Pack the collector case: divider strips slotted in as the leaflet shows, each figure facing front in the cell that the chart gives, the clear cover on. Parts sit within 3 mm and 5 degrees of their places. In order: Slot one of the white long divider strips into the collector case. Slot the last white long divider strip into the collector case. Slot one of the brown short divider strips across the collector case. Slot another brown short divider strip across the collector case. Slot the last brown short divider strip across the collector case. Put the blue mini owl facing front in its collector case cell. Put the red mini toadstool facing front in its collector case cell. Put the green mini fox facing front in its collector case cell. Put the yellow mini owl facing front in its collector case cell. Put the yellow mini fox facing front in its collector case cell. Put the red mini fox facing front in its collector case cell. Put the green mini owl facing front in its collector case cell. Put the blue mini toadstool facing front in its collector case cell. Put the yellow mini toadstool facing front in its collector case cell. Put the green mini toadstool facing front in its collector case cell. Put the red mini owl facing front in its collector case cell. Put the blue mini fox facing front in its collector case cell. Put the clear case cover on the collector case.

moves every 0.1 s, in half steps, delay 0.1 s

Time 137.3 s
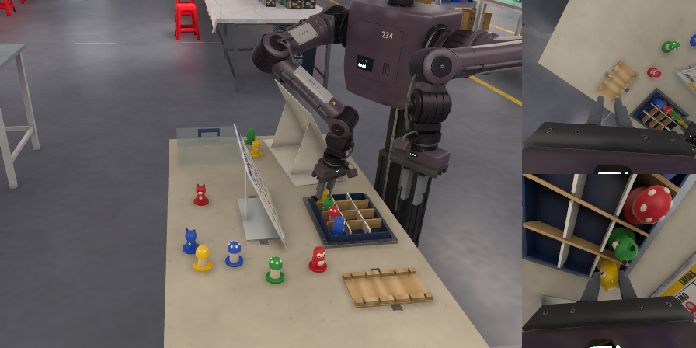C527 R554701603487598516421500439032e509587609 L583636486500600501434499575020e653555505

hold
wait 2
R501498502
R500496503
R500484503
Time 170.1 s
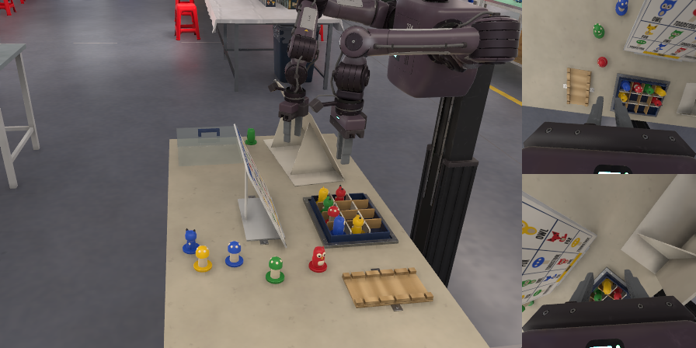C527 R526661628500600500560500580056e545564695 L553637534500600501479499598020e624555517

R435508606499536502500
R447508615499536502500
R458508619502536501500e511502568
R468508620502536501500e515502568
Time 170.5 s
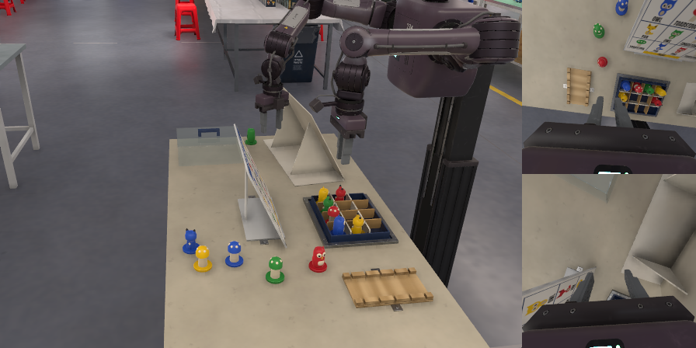C527 R510663651500600499580500560056e546566712 L553637534500600501479499598020e624555517

R474508622500536500500e521504574
R477508624500534500500
R479506625499532502500
R479508625499534502500
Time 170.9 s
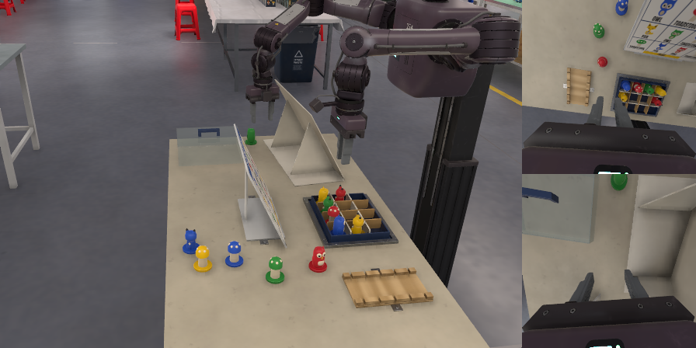C527 R503665678500600500593500536056e550567728 L553637534500600501479499598020e624555517

R479510626500534500500
R479510625500534500500
R481516619502534501500
R482528611502536501500
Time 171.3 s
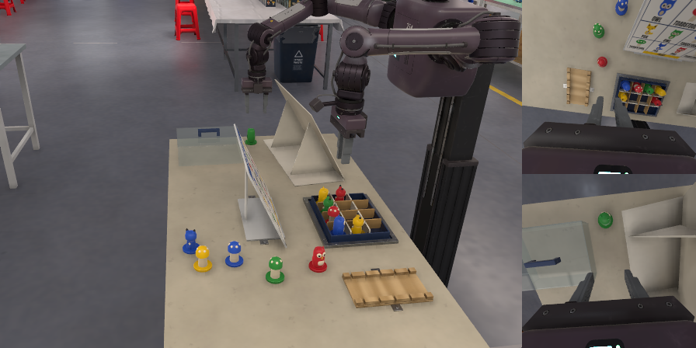C527 R498668706500600499599500510056e558570742 L553636534500600501479499598020e624555517

R486540595500536500500
R490550573500532500500
R493550548502526501500
R497544526502520501500
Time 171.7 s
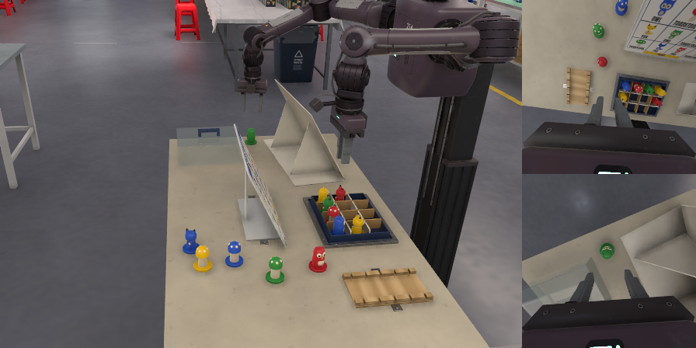C527 R494677727500600499599500484056e560575745 L553636535500600501479500598020e624555517

R500532511499512502500
R503516503499506502500
R502504501
hold
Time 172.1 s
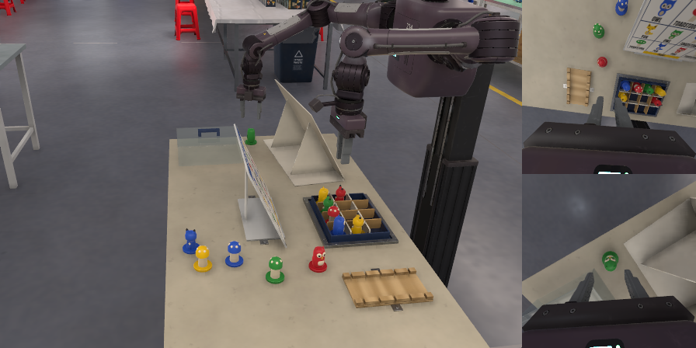C527 R493684731500600500596500473056e559580744 L553636534500600501479500598020e624555517

hold
R502498501
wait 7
R503498499
R503498497
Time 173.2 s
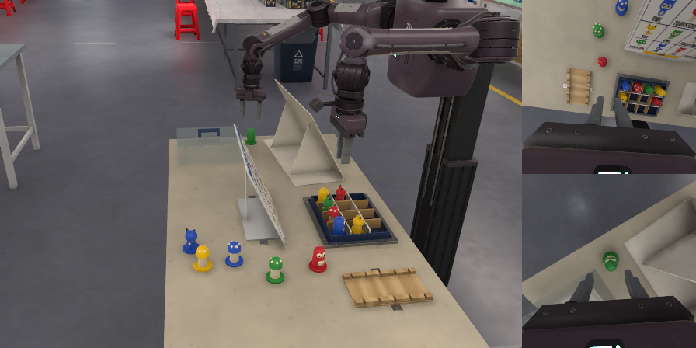C527 R493684731499600500596501473056e559580744 L553636534500600501479500598020e624555517

hold
hold
hold
R504502501
R504510500
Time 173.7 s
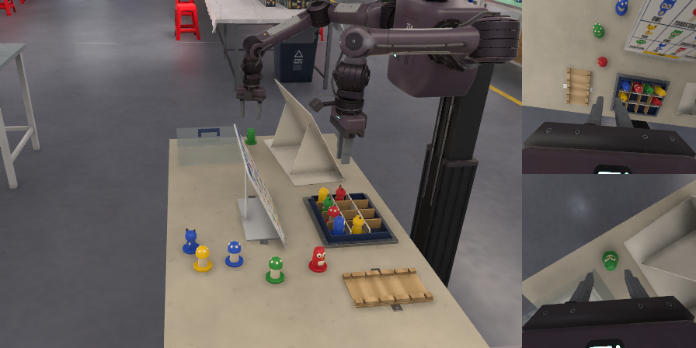C527 R493684731499600500596501473056e559580744 L553636534500600501479500598020e624555517

R505524498501500498500
R505538498
R506552496
R506558496500502500469e483530470
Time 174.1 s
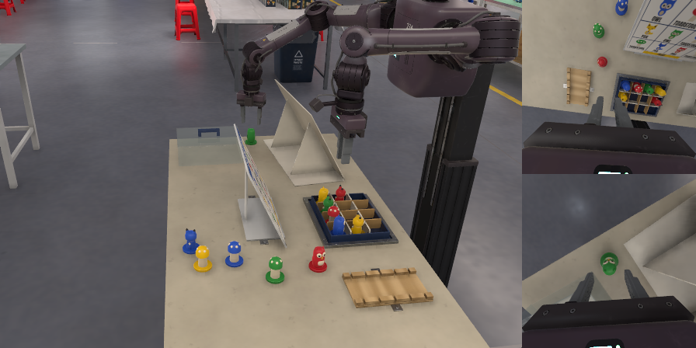C527 R494691730500600500596500473056e558583742 L553636534500600501479500598020e624555517

R503552499
R502538501
R504522500
R504508501
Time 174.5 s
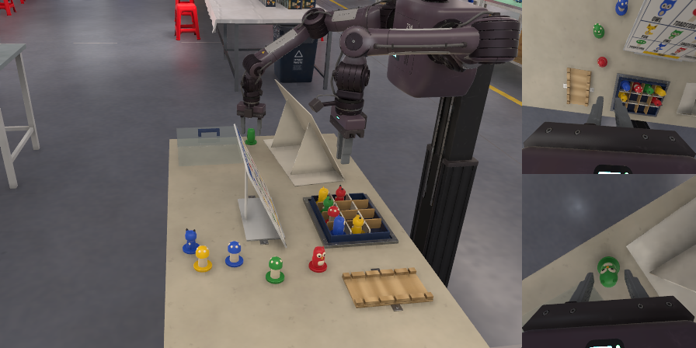C527 R494702730501600500596499472056e556589738 L553636534500600501479500598020e624555517

R502500501
hold
hold
hold
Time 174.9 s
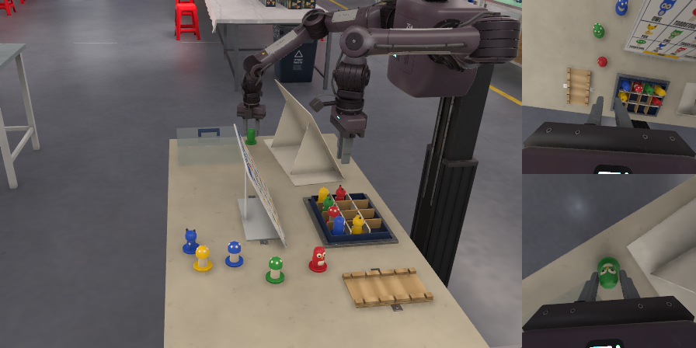C527 R494703730500600500596500472032e556589737 L553636534500600501479500598020e624555517

hold
hold
R504494501
R504488501500500500490
R502472501
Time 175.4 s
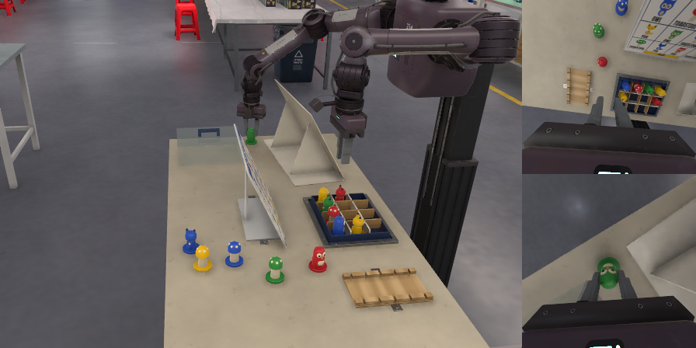C527 R494702730501600500596500472032e556589737 L553636534500600501479500598020e624555517

R503450499500502500500
R504424500500506500500
R504404501500508500500
R504386501500508500500
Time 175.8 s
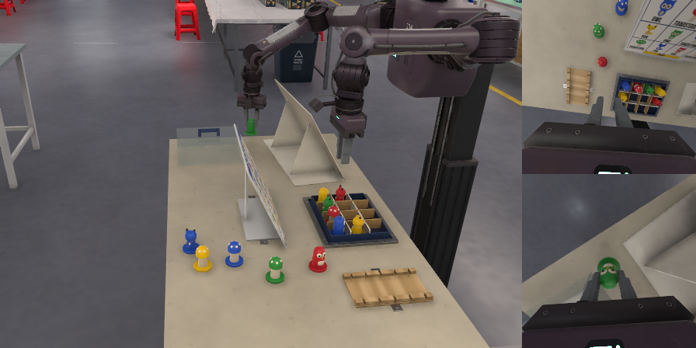C527 R494689730500600500595500469032e558583742 L553636534500600501479500598020e624555517

R503378499500508500500e513442518
R503374499500510500500
R503374499501510498500
R504376501501510498500e506442496
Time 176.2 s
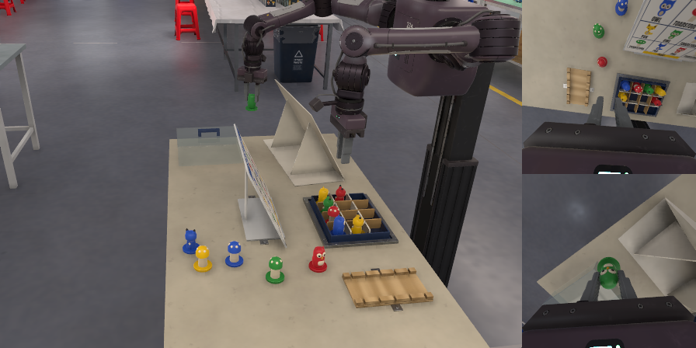C527 R494662730499600500593501463032e562571748 L553636535500600501479500598020e624555517

R503378499498510499500e504432489
R503386499500508500500e503432482
R503402499501506498500e500442477
R502426501500506500500e497458480
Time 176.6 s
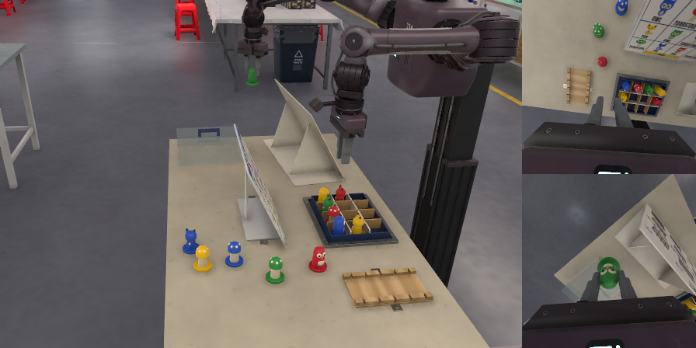C527 R494636730500600500590500457032e565557748 L553636535500600501479500598020e624555517

R502450501500504500500e498470482
R501472503e495482485
R502488501500502500500e493492489
R504496501
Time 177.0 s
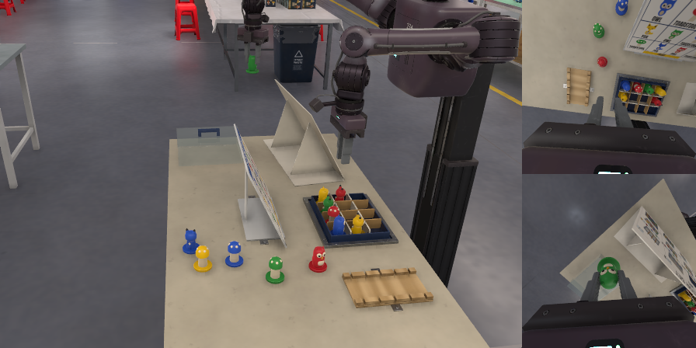C527 R494626730500600500589500454032e566550746 L553636534500600501479500598020e624555517

hold
hold
hold
hold
B500504497
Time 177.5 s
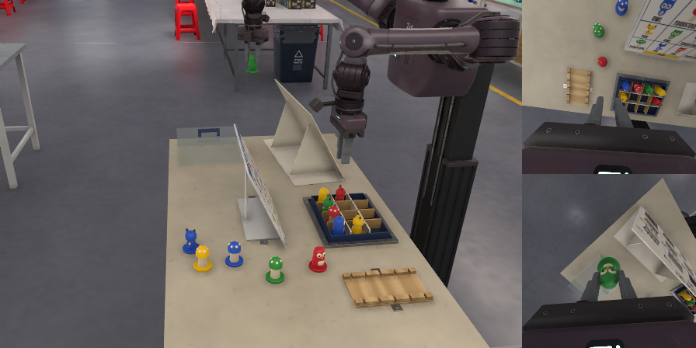C527 R494626730500600500589500454032e567549746 L553636534500600501479500598020e624555517

B500511492
R503498497 B500519486
B501527481
B501534476
